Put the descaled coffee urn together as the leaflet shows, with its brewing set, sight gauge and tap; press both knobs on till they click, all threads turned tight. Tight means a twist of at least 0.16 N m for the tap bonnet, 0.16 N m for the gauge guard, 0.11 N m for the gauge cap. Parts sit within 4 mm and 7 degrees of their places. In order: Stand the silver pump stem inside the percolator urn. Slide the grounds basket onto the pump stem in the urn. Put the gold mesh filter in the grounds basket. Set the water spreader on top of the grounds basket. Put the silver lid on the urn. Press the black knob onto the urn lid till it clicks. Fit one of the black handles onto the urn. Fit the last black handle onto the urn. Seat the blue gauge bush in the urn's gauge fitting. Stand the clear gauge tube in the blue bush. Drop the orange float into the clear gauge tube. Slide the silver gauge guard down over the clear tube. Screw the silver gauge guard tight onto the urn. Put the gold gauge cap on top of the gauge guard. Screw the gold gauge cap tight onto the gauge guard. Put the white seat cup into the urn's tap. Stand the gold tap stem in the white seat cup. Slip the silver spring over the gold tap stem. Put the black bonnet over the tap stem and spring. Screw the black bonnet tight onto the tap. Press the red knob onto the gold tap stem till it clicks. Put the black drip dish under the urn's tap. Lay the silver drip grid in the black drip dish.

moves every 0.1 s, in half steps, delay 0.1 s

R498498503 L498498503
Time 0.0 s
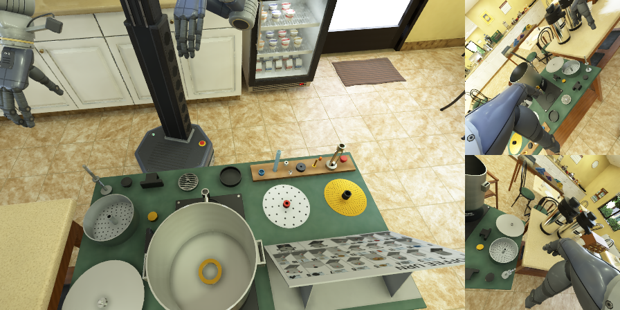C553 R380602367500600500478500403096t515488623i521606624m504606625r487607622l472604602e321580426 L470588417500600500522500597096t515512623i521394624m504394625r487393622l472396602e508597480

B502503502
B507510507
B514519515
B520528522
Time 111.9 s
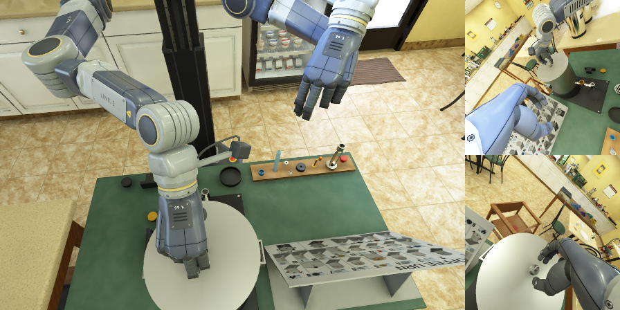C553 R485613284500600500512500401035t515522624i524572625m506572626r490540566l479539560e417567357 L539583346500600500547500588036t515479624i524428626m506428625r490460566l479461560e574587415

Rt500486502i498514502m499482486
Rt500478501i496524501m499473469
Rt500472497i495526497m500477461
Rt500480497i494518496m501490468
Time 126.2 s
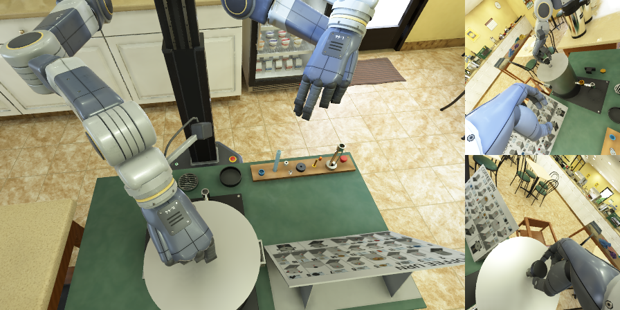C553 R485609284500600500560500420020t515522624i515569625m506545563r490543556l478541551e410565356 L539583346500600500547500588036t515479624i524428626m506428625r490460566l479461560e575587415

R498510502
R498506504
hold
hold
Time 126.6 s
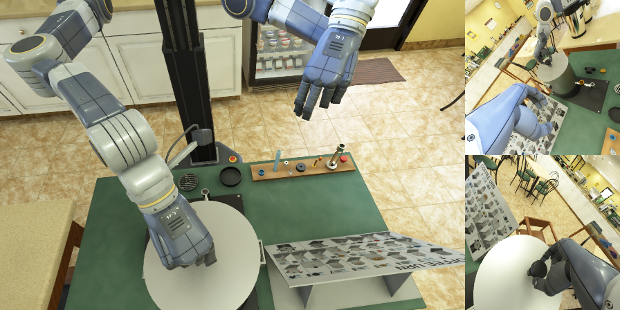C553 R485612283500600500560500420020t515522624i515569625m506545563r490543556l478541551e410566356 L539583346500600500547500588036t515479624i524428626m506428625r490460566l479461560e575587415

hold
R498504504
R498510504
R498512502
R496510502
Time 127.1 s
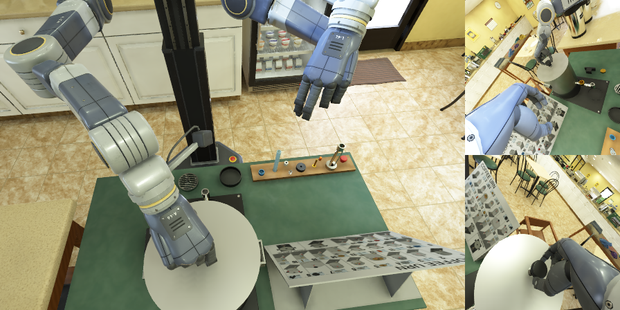C553 R485613283500600500560500420020t515522624i515569625m506545563r490543556l478541551e410566356 L539583346500600500547500588036t515479624i524428626m506428625r490460566l479461560e575587415

R496512504
R496518504
R496522502
R496526502
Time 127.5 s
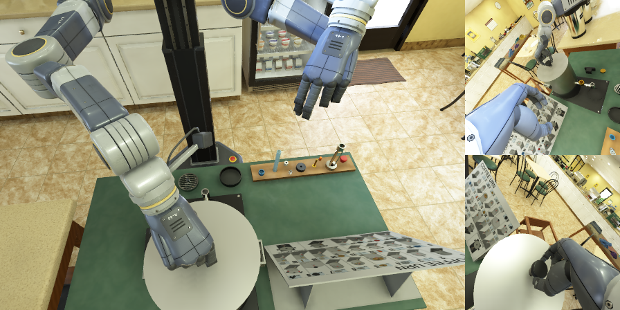C553 R485614283501600499560499420020t515522624i515570625m506545563r490543556l478541551e410567356 L539582346500600500547500588036t515479624i524428626m506428625r490460566l479461560e575587415

R496526502502500502500
hold
hold
R496518502
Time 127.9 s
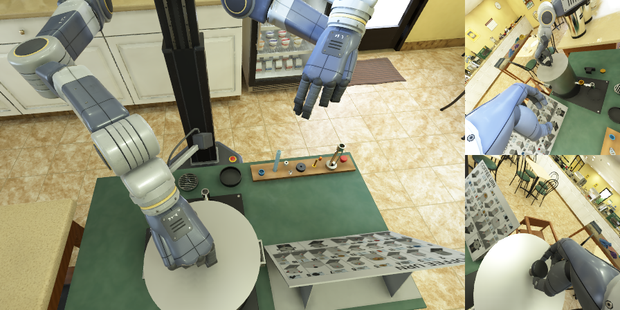C553 R485614283501600499560499420020t515522624i515570625m506545563r490543556l478541551e411567356 L539582346500600500547500588036t515479624i524428626m506428625r490460566l479461560e574587415

R496510504
R496504504
R496498504
R496492504e502490500
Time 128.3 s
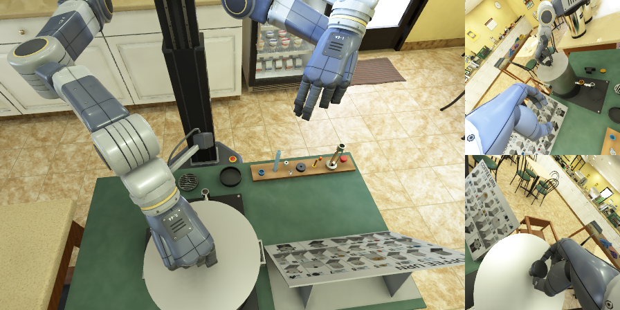C553 R485614283500600500560500420020t515522624i515569625m506545563r490543556l478541551e411567356 L539583345500600500547500588036t515479624i524428626m506428625r490460566l479461560e574587415

R496488504
hold
hold
R498494504
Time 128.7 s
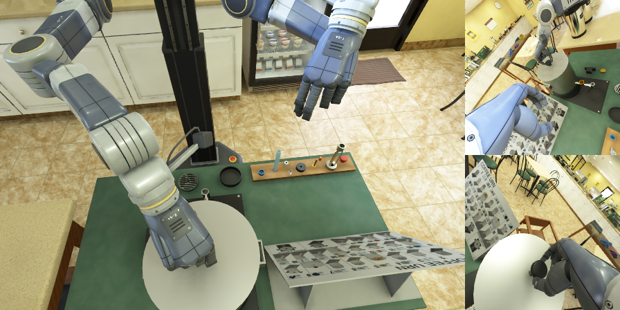C553 R485613283500600500560500420020t515522624i516569625m506545563r490543556l478541551e410565356 L539583345500600500547500588036t515479624i524428626m506428625r490460566l479461560e574587415

hold
hold
R498500504
R498504504t502517496i502483496
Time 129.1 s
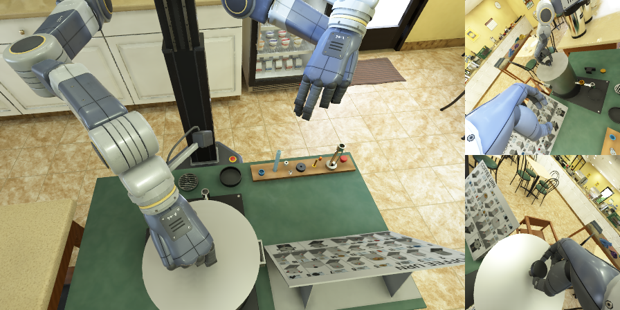C553 R485613283500600500560500420020t515522624i516569625m506545563r490543556l478541551e410565356 L539583346500600500547500588036t515479624i524428626m506428625r490460566l479461560e574587415

R498504504t501506499i501494499
Rt500499500i500501500
Rt500498500i500502500
Rt500497500i500503500
Rt500496500i500503500
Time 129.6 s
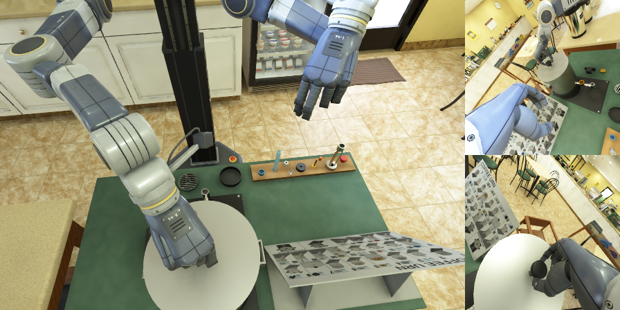C553 R485613283500600500560500420024t515519624i516572625m506545563r490543556l478541551e410566356 L539582346500600500547500588036t515479624i524428626m506428625r490460566l479461560e574587415

Rt500494500i500507500m500499505r500498504l500499504
Rm500498507l500499503
Rm500498507r500498507l501498505
Rm500500506r500500504l500500503
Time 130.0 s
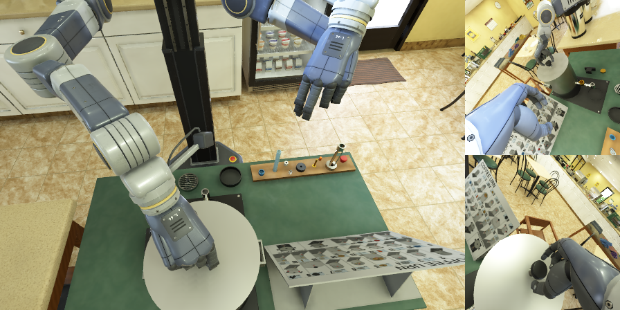C553 R485613283500600500560500420032t515514624i516579625m506543569r490541559l478540554e410566356 L539583346500600500547500588036t515479624i524428626m506428625r490460566l479461560e574587415

Rr500500504l500500503
Rm500501503l500500503
Rr500500502l501500502
Rr500500502
Rl501500501
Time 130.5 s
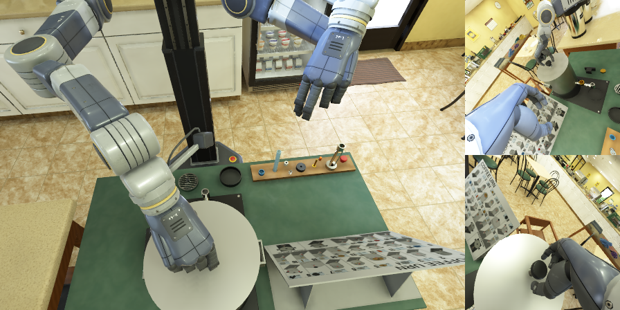C553 R485613283500600500560500420033t515513624i516579625m506544574r490541565l479540558e410566356 L539583346500600500547500588036t515479624i524428626m506428625r490460566l479461560e574587415

Rr500499501
R496494504l500499501
R496486504
R491476505500502498500
R485468508t500501500
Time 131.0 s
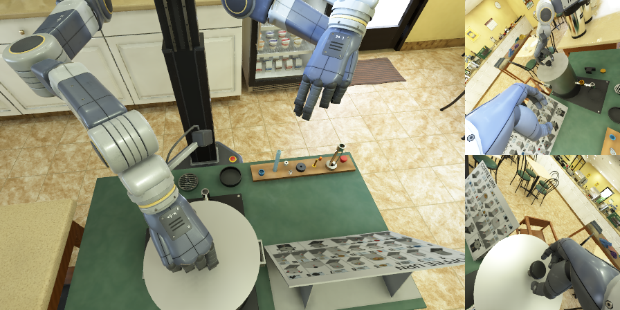C553 R485611284500600500560500420033t515513624i516579625m506544574r490540566l478539560e409565356 L539583346500600500547500588036t515479624i524428626m506428625r490460566l479461560e574587415

R472464515502504496500
R457462522505508494500
R442468532507512493500e427482504
R430478539507516489500e411484509
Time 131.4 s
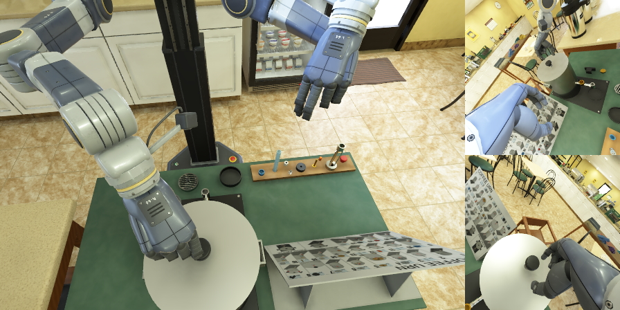C553 R479604287503600502556500417032t515514624i516579625m506544574r490540566l478539560e402562356 L539583346500600500547500588036t515479624i524428626m506428625r490460566l479461560e574587415

R419498542507518487500
R415518543510520485500
R417540543510522483500
R423558542510522483500
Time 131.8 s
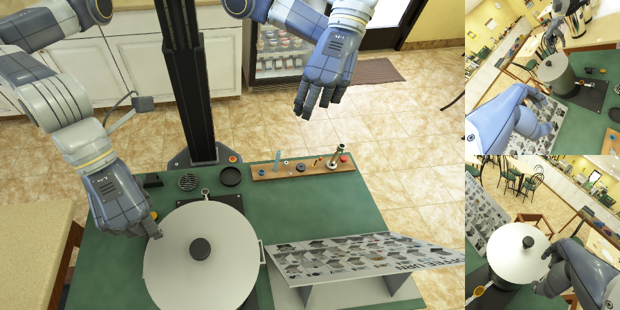C553 R460607297516598507542499409032t515514624i516579625m506544574r490540566l478539560e374564361 L539582346500600500547500588036t515479624i524428626m506428625r490460566l479461560e575587415

R430572539508520485500e419546540
R436580533508520485500e431548541
R442586530506520485500e441554542
R449592529504518484500e451564545
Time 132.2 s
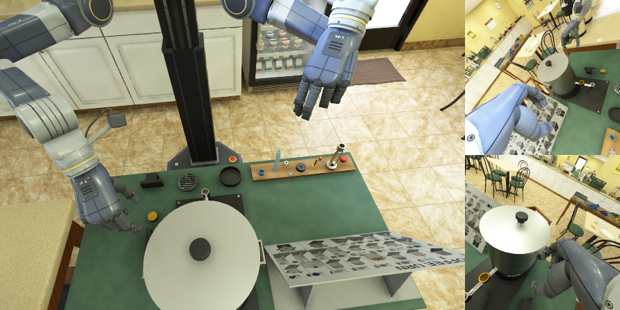C553 R448621303528596508528500404032t515514624i516579625m506544574r490540566l478539560e361572368 L538582346500600500547500588036t515479624i524428626m506428625r490460566l479461560e575587415

R453596527503516486500e461566544
R459596524503514488500
R468600519503512490500
R476600514501508492500e497564532
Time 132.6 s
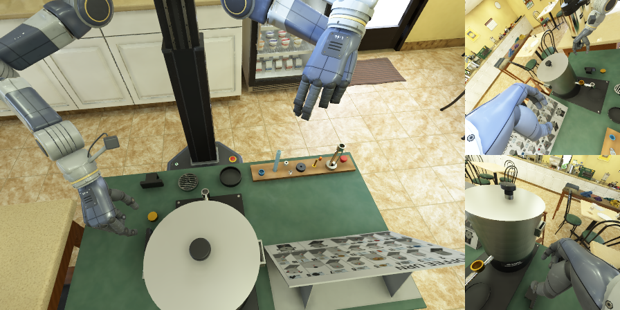C553 R438645309539592507516500401032t515514624i516579625m506544574r490540566l478539560e351590380 L538582346500600500547500588036t515479624i524428626m506428625r490460566l479461560e575587415

R483602510500506496500e505556525
R489600507500504498500e514552518
R495592506e519546510
R498582504e521540506
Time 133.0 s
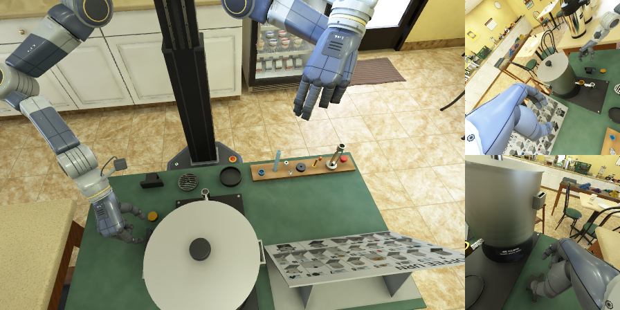C553 R436665310542591506513500401032t515514624i516579625m506544574r490540566l478539560e353599384 L538582346500600500547500588036t515479624i524428626m506428625r490460566l479461560e574587415

R498568502e522532502
R498554502e518522500
R498538502e514516499
R498524502e510510499
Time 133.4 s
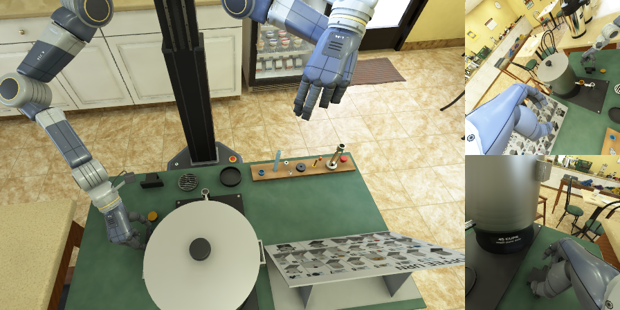C553 R435679310542591506513500401032t515514624i516579625m506544574r490540566l478539560e357606385 L538582346500600500547500588036t515479624i524428626m506428625r490460566l479461560e574587415

R500514502e508506497
R500506502e504502496
R498502502e502500498
Re502500498
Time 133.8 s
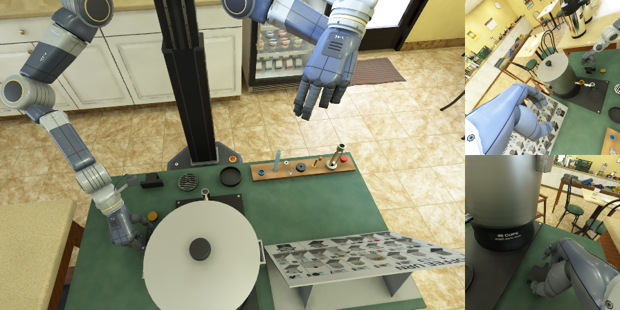C553 R435682310542591506513500401032t515514624i516579625m506544574r490540566l478539560e358608385 L538583346500600500547500588036t515479624i524428626m506428625r490460566l479461560e574587415

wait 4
R502498500
hold
hold
R500498502
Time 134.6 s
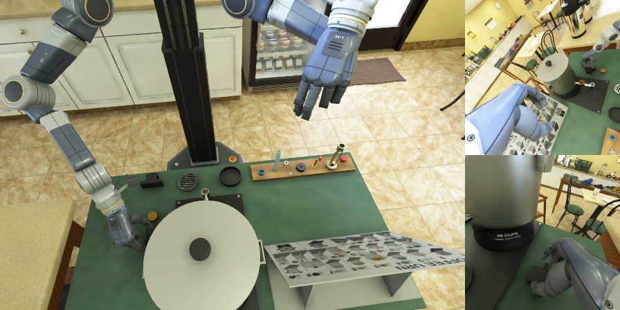C553 R436682310542591506513500401032t515514624i516579625m506544574r490540566l478539560e358608385 L538582346500600500547500588036t515479624i524428626m506428625r490460566l479461560e574587415

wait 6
R500510504500502500500
R499520506
R499526506500502500500
R499528506
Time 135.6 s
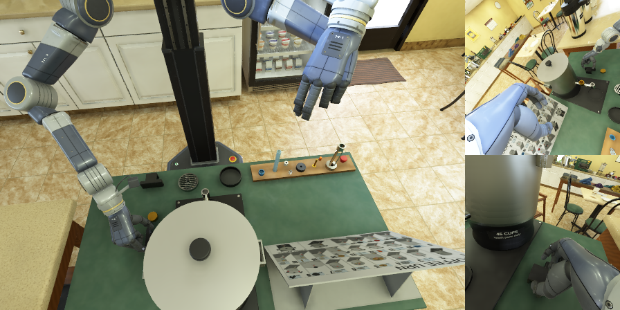C553 R436685311542591505512500401032t515514624i516579625m506544574r490540566l478539560e360610386 L538582346500600500547500588036t515479624i524428626m506428625r490460566l479461560e574587415

R500524504498502498500
R500518504
R498510502
hold
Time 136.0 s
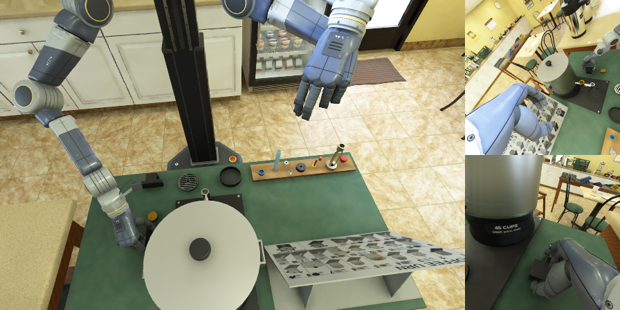C553 R436690311542590504511500401032t515514624i516579625m506544574r490540566l478539560e361613387 L538582346500600500547500588036t515479624i524428626m506428625r490460566l479461560e574587415

hold
Rt500504500i499496500
Rt500505500i499495500
Ri500495500
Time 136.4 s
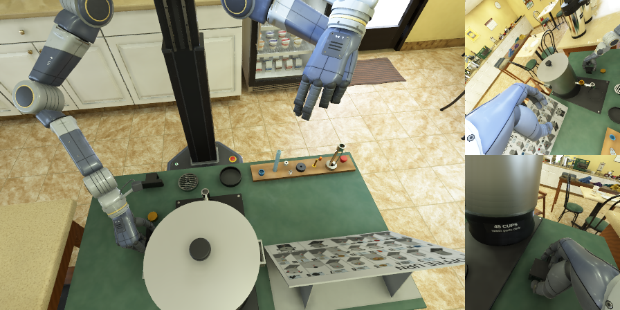C553 R436691311542591504511500401028t515517624i515576625m506544574r490540566l478539560e361613387 L538582346500600500547500588036t515479624i524428626m506428625r490460566l479461560e574587415

Rt500504500i500495500
Rt500504500i500495500
Rt500504500i500495500
Rt500502500i500497500
Rt501508498i501491498m500500498r500500498l500500498
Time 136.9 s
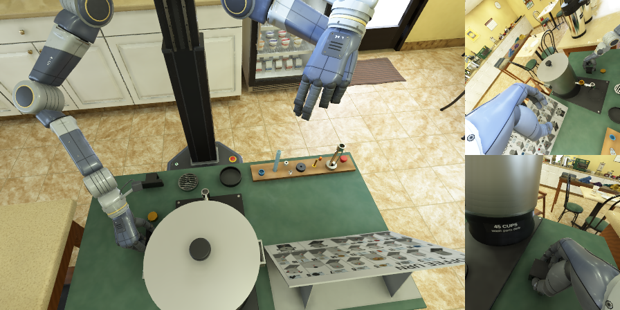C553 R435691311542590504511500401023t515520625i515572626m506544574r490540566l478539560e361613387 L538582346500600500547500588036t515479624i524428626m506428625r490460566l479461560e574587415

Rt501514497i502486496m500500497r500500497l501500497
Rt501515497i502484496m500500497r500500497
Rt501516497m500500497r500500497l501501497
Rm500500497r500500497
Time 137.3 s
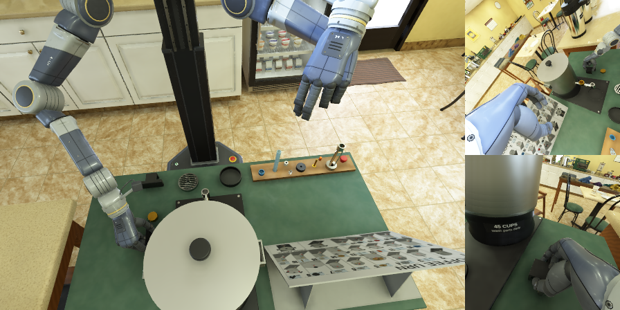C553 R435691311542591504511500401021t515521624i515570625m507544571r490540563l479539557e361613387 L538582346500600500547500588036t515479624i524428626m506428625r490460566l479461560e574587415

Rm500500497r500500497l501501498
Rm500500497r500500497l500500498
hold
Rm500500497r500501497l500500498
R500492502
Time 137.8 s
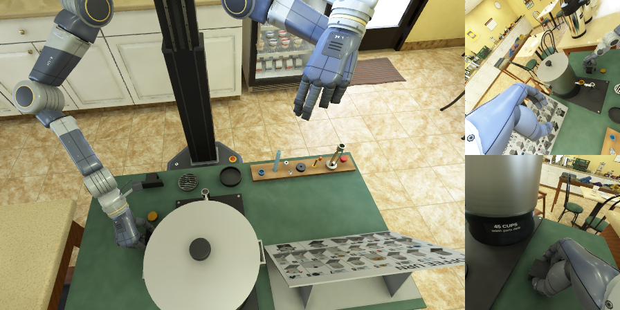C553 R435691311542591504511500401021t515521624i515571625m507544566r490540558l479540553e361613387 L538582346500600500547500588036t515479624i524428626m506428625r490460566l479461560e574587415

R500486502m500500497l500501498
R500474502e493486493
R500464502m500501498r500501499l500501499
R498452502
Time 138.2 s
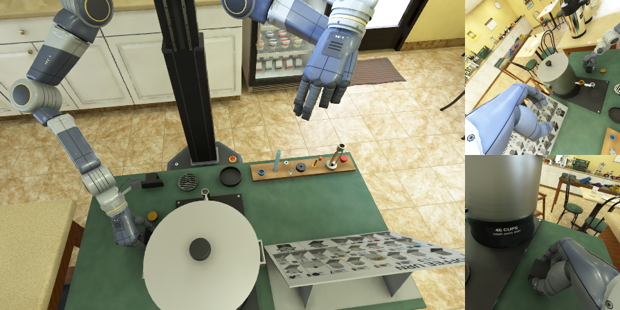C553 R436686311542591504511499401021t515521624i515571625m507544563r490541557l478541551e359611387 L538582346500600500547500588036t515479624i524428626m506428625r490460566l479461560e574587415

R500440502
R500430500r499502499l500501500
R500426498e481464486
R503422494
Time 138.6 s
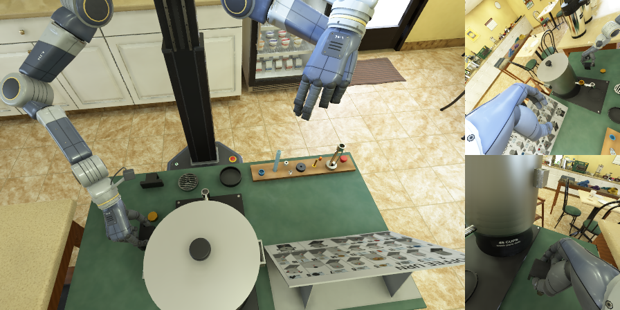C553 R436671310542591504511499401022t515521624i515571625m507545563r490543556l478542551e355606387 L538583346500600500547500588036t515479624i524428626m506428625r490460566l479461560e574587415

R505418490
R508412485
R510410481e499448468
R513406475e504442464
